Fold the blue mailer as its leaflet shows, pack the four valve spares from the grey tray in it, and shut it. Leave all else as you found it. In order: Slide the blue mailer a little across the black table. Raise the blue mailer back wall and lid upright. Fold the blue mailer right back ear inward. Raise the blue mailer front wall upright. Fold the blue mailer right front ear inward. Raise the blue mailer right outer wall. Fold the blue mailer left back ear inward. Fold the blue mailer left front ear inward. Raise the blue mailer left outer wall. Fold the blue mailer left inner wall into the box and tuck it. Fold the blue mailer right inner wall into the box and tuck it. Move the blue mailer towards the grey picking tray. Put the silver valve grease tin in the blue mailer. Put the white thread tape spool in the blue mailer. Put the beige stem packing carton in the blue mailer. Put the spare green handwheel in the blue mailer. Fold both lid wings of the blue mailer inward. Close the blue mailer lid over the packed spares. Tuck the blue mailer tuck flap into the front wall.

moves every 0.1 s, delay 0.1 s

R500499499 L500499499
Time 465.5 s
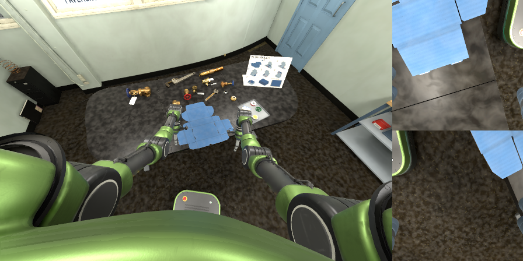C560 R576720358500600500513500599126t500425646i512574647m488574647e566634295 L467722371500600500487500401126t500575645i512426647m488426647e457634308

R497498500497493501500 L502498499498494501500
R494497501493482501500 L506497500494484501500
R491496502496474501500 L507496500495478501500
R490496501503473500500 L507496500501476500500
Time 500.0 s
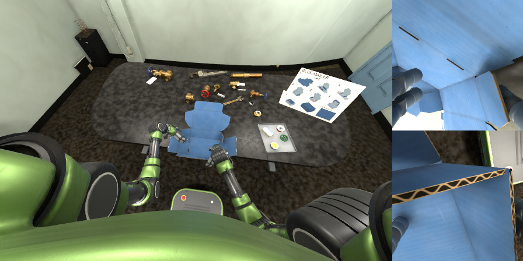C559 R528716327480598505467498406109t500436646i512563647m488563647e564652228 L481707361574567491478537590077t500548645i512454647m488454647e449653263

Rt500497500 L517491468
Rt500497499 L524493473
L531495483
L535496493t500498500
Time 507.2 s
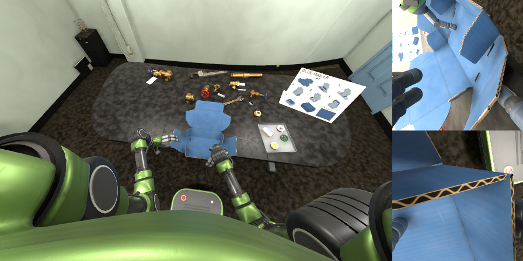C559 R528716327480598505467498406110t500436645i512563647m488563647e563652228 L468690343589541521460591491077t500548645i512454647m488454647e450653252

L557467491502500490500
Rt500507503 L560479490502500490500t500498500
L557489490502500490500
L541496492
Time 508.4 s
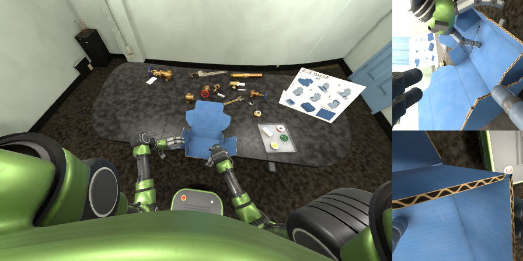C559 R528716327480598505467498406110t500436646i512563647m488563647e563652228 L474682333592534521466594498075t500546645i512454647m488454647e453652240

L445531502522513504500
L448536515527514505500
L454539525530513506500
L461540534532512506500
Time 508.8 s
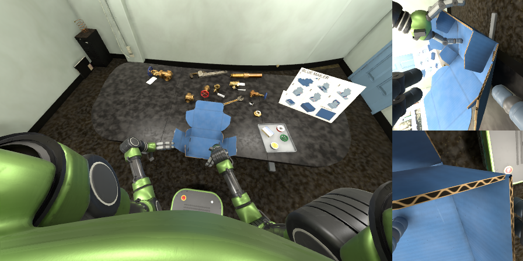C559 R528716327480598505467498406110t500436646i512563647m488563647e563652228 L458692336593532516464589528076t500547645i512454647m488454647e453652247

L467540541532511506500
L479533553527509505500
L491525566521507504500
L500518575516506503500
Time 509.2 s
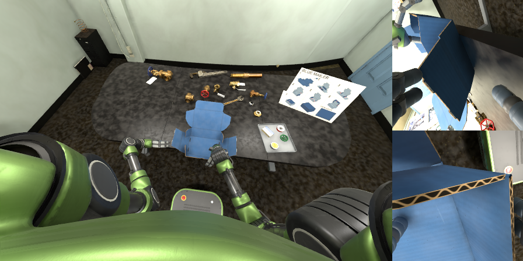C559 R528716327480598505467498406110t500436646i512563647m488563647e564652228 L450703351594532515466574558076t500547645i512454647m488454647e446653261

R500511497492502502500 L506514577513505503500
R495511500490512502500 L515511569510507501500
R490510504488523502500 L526508556507509499500
R486509506487532502500 L539504538502511497500
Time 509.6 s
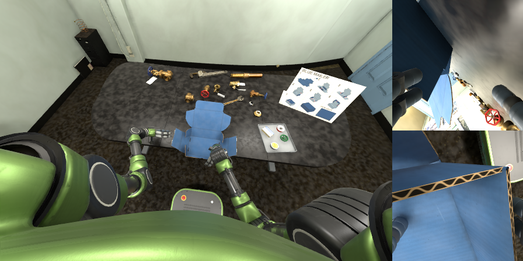C559 R526715328481598505458496409109t500436646i512563647m488563647e563652230 L453707373595530512470566569076t500547645i512454647m488454647e438648281

R485509507486536503500 L549500521497513496500
R487509507486534503500 L554496507491515495500
R490509507487531504500 L555493499487515495500
R492510506488528504500 L553492494485514496500
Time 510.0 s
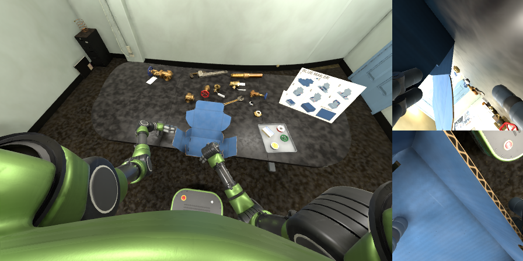C559 R522714331482598505429490430110t500435646i512563647m488563647e559653240 L469707377597525495485571568076t500547645i512454647m488454647e439644293

R494510505488525504500 L548493492486512497500
R496511502490519504500t500508502m500499500 L534495494490508498500
L519497496
hold
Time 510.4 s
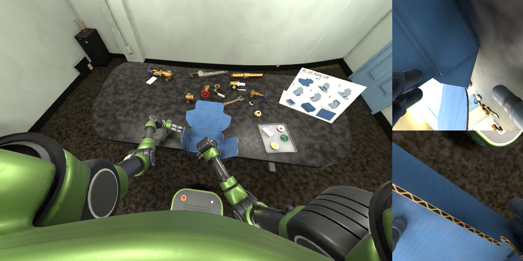C559 R520714334483599504416488447111t500435645i512563647m488564647e555653246 L481705375596521482494580560076t500547645i512454647m488454647e442642298

Rt500508502
hold
Lm500499500
Rm500498500
L501500500
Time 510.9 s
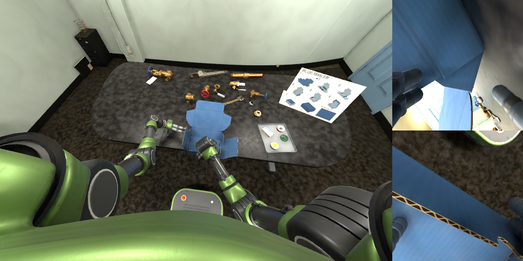C559 R519714334484599504415488449110t500435645i512563647m488564646e555653247 L481705375596521482494580559076t500547645i512454647m488454647e442642298

Rt500508502
L507500499500501500500
L517500498m500499500
L527500497
Rt500509503m500498501 L533500496m500499500
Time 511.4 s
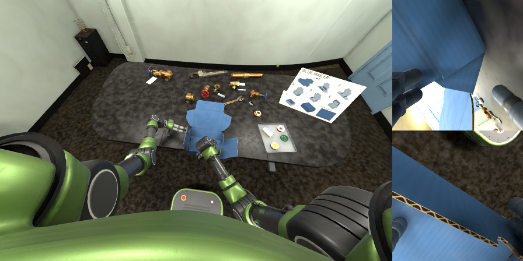C559 R520714334484599504415488449110t500435645i512563647m488563646e555652247 L484705375596520481495580559076t500547645i512454647m488454647e442642298

L532499494500502500500
L528497492500503500500
L521494487500505500500m500501500
L511491481500508501500
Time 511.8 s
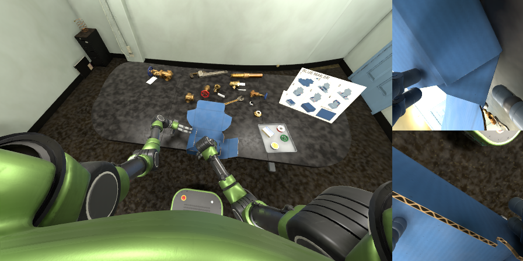C559 R520714334484599504415488449111t500435645i512563647m488563647e555652247 L493704373596520478497580559077t500547645i512453646m488453647e446642297

L504489477502508502500
Rt500510503 L501489476503506504500i500502500
L502493479506500507500
L505497483509493510500t500497500i500503500
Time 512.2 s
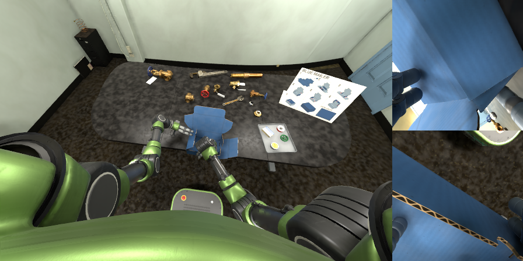C559 R519714334484599504415488449110t500435645i512563647m488563647e555652247 L494701366593524472498578562079t500549645i512453646m488454647e447646289

L508501487514488513500
Rt500510502 L509504488519488514500t500495500
L509506489522490515500
L508507489523492515500t500494501
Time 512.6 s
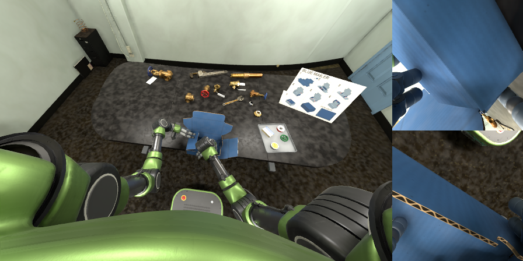C559 R519714334484599504415488449110t500435645i512563647m488563647e555652247 L496702364591539487482567572079t500550645i512454646m488454647e449650276

Rt500510503 L506508490523495516500t500494501
L504509492522500518500t500494501
Rm500497501 L503509494519503521500t500494500
Rt500511503 L502510495517504522500t500495500i500502501
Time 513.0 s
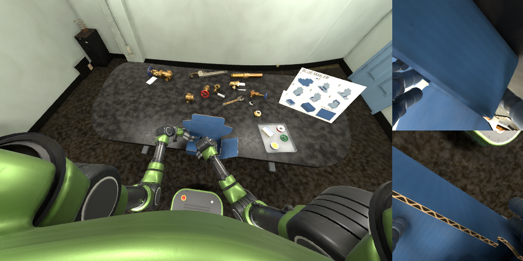C559 R519714334484599504415488449110t500435645i512563647m488563647e555653248 L497704362583556502469543585076t500547646i512454646m488454647e450653262

L501510497513500523500
Rm500497500 L499509499507493523500
L497507502502486522500
L496505504500481521500
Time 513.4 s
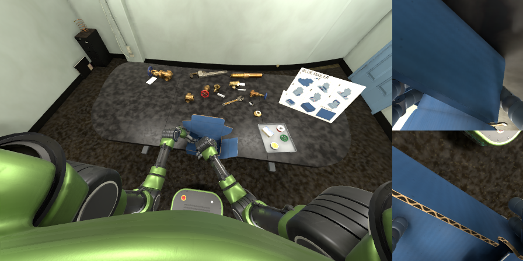C559 R519714334484599504415488449110t500436646i512563647m488563647e555653248 L497707362567573511460524588075t500546646i512454647m488454647e449653257

L495504505500482518500t500498500i500502500
hold
Lt500499500i500503500
Rm500497501 L499500502500497503500i500504500
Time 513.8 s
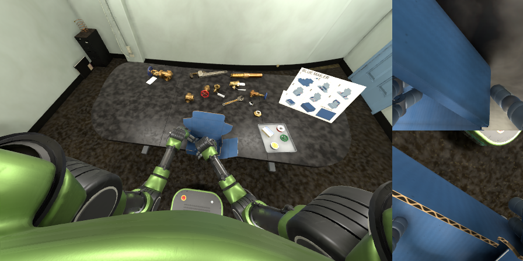C559 R519714334484599504415488449110t500436646i512563647m488563646e555653248 L495708363550584521442515580074t500544646i512452647m488454647e450653257

Lt500502500i500505500
Lt500503500
Li500506500
L499501499497497500500t500496500i500501500m500505500
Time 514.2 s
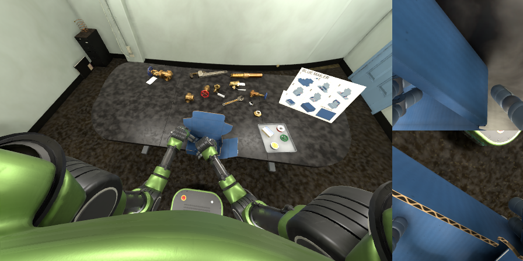C559 R519714334484599504415488449110t500436646i512563647m488563646e555653248 L495708364549585521441515579076t500546646i512452647m488454647e450653257

L497503496491491501500i500499500
L496505492485485502500m500505500
L495506490482482503500t500495500m500505500
L495506488480481503500t500495500m500505500
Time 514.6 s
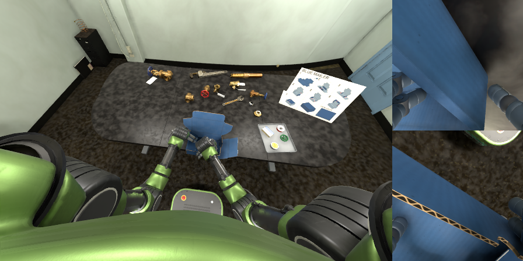C559 R519714334484599504415488449110t500436646i512563647m488563646e555653248 L494710361546588516431524568070t500542646i512451647m488459647e451653260

L495505488479480502500t500495500m500505500
Rt500512502 L495504486479480502500t500495500m500505500
Rm500496501 L495503486478479503500t500495500m500505500
L496503486480481503500t500495500m500499500
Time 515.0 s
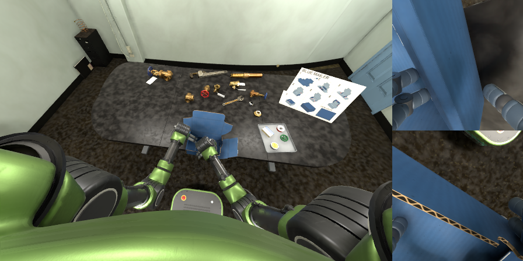C559 R519714334484599504415488449110t500436645i512563647m488563646e555653248 L492711357541591505417535544062t500536646i512451647m488463647e453652266

L497502488482484502500t500494500m500499500
L497502489485487501500t500494500
Rt500511503 L498502491487489500500t500494500
L498502493490491500500t500494500m500501500
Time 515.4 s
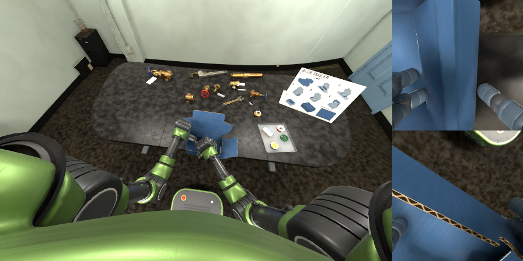C559 R519714334484599504415488449110t500436645i512563647m488563646e554653247 L491712353540592497412539525057t500530646i512451647m488460647e455651270

Lt500494500m500501500
L500501497t500494500m500501500
L500502498t500494500m500501500
L500502499500500502500t500494498i500504500m500505500
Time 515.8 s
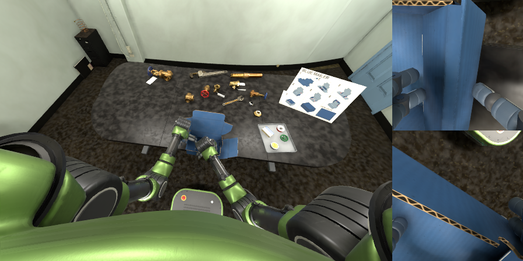C559 R519714334484599504415488449110t500436645i512563647m488563646e555653247 L491712352540591493410541517052t500524646i512451647m488458647e455651272

L499503499500500505500t500483493i500514499m500515498
Rm500495501 L499503499501500507500t500474487i500523498m500525496
Rt500512504 L499504500501500508500t500473486i500523497m500527494
L500503500502500509500t500473487i500520497m500525494
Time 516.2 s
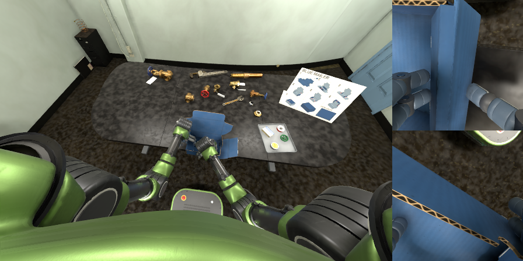C559 R520714334484599504415488449110t500435645i512563647m488563646e555653247 L489713352535594494408535516025t500513642i512470645m488471645e456651272

L501502500502501509500t500474489i500514497m500520495
L501501500502501509500t500476490i500510498m500517496
L501500500502500508500t500476489i500509497m500517495
Rt500506502i500499500m500496501 L501501500502500508500i500510497m500517495
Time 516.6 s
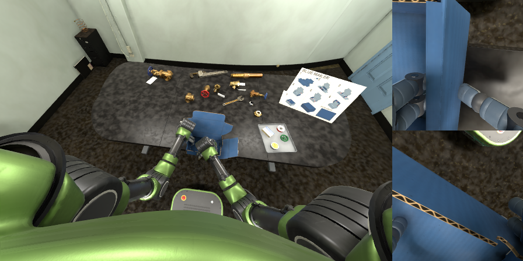C559 R520714334484599504415489449110t500435646i512563647m488563647e555653247 L488714352525597495405526517012t500507642i512477644m488478645e457651273

Rt500507501i500496500m500494501 L501501500502500508500
Rt500508501i500495501m500493501 L500502501501500507500i500510497m500518494
Rm500494501 L500502501501500506500t500478489i500513497m500520494
L499502501
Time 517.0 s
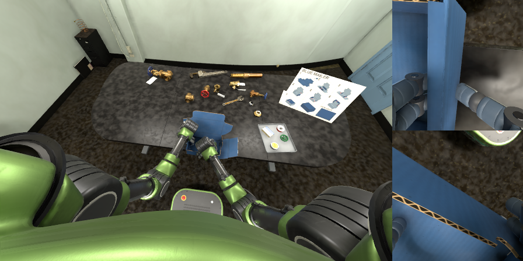C559 R519714334484599504415488448108t500435645i512559648m488562647e555653248 L488715352518598497403518518010t500504642i512477644m488478644e458650274

Rt500506502m500496501 L498502501
Rt500505502i500501500 L497503501t500479488i500514496m500521493
Rt500504501i500502499m500497500 L496503501
Ri500503499 L495503501
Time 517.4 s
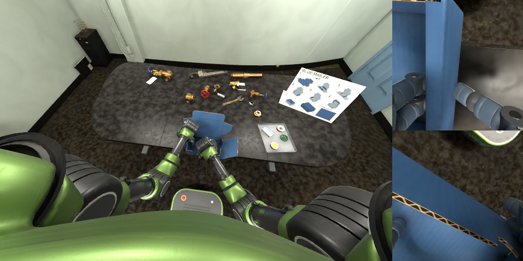C559 R519714334484599504415488448109t500434645i512558648m488562647e555653248 L487715353517599497403517518008t500502642i512477644m488477645e458650274

Rt500503501m500498500 L495502501500500500500
L495502501500500499500t500482490i500516495m500523493
L495502501499500497500
Ri500501500 L495502501499500496500
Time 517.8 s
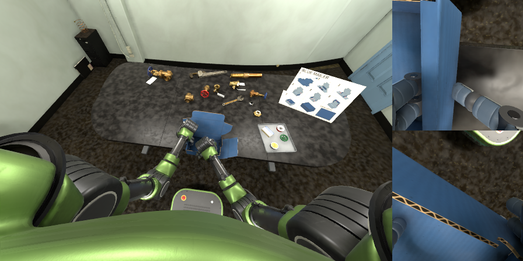C559 R519714334484599504415488448110t500435644i512560647m488562646e554653248 L486715353518598497403518518008t500501642i512476644m488476645e457651273

L496501501499500496500
Rt500502502 L496501501499500496500t500484490i500518494m500525491
L496501501499500495500
L496501501499500495500
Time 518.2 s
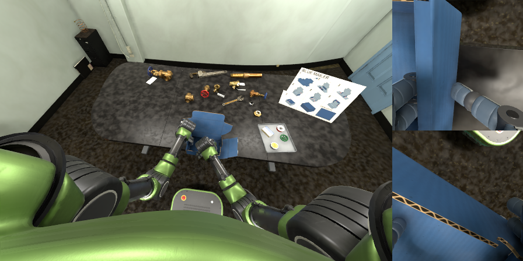C559 R519714334484599504415488448110t500435645i512561647m488562646e554653248 L486715353524597496405524518008t500500642i512475645m488476646e456651273

Rt500502501 L496500501499500495500
L496500501499500496500
hold
Lt500486491i500519493
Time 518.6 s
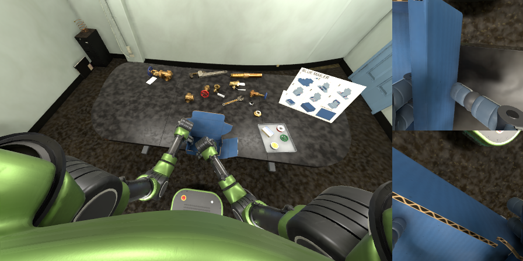C559 R519714334484599504415488448110t500434644i512561647m488562646e554653248 L486715353529596494406529518008t500500642i512475645m488476646e456651273

hold
hold
R504502492497492505500t500510503i500495501m500492502 L497500501501499501500
R506492488498484505500t500522503i500486501m500483502 L498500501501499503500
R506477486499485505500t500535501i500475501m500474501 L500500501501500504500
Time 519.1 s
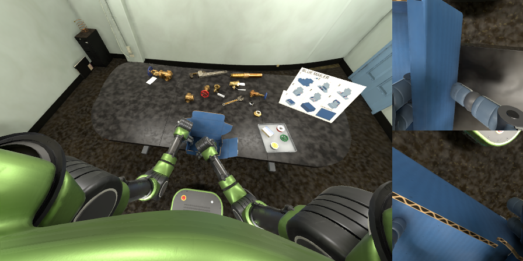C559 R519714333484599503416488447109t500435645i512561647m488561647e555653247 L486715353529596494406529518008t500500642i512475645m488476646e456651272

R503463488500490505500t500536498i500474499m500474499 L502500500501500504500
R499456496502492506500t500530493i500475496m500475496 L502501499501500503500
R496459503505490507500t500528490i500473493m500474493
R492467514509483511500t500488501i500505500m500506500
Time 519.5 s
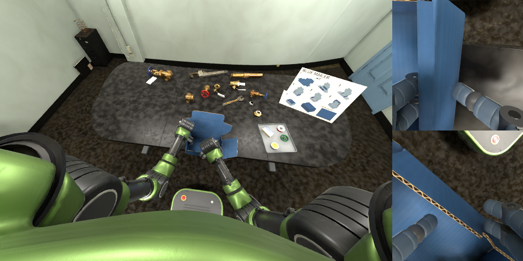C559 R520705330479598501425484435042t500473644i512533647m488532647e558653241 L486714352525597495405525518008t500502643i512477644m488478645e456651272

R491476520511480513500
R493486516509485510500
R496493509
hold
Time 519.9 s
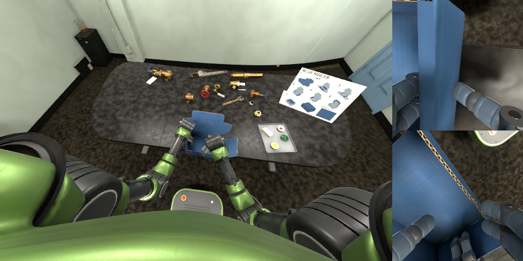C559 R517696335466594505441483421056t500463645i512536647m488537647e559653239 L486715352524597496405525517008t500502643i512477644m488478645e456651272

hold
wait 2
L500499499
hold
Lt500484492
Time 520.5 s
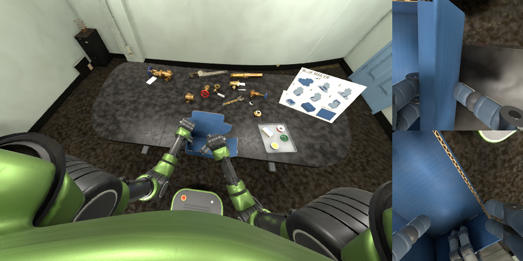C559 R517696336465594506443484420059t500461645i512538647m488538647e559653239 L486715352524597496405525517008t500503643i512477644m488478645e456651272

R500499499
hold
R500499500500499500500 L501500500500500501500
R500500502501498501500 L502501500500500502500
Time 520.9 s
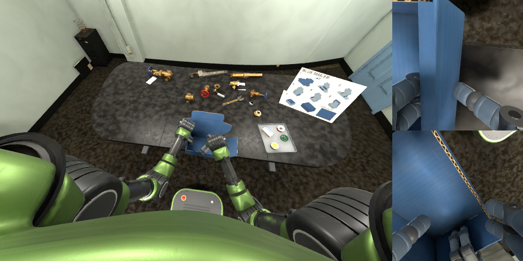C559 R517696335465594506443484420059t500461645i512538647m488538647e559653239 L486714352524597496405525518008t500503643i512478644m488478645e456651272

R497498508504493504500 L502501500501500502500
R493494517509485509500
R486491524512479514500 L501501499
R478491527514479516500
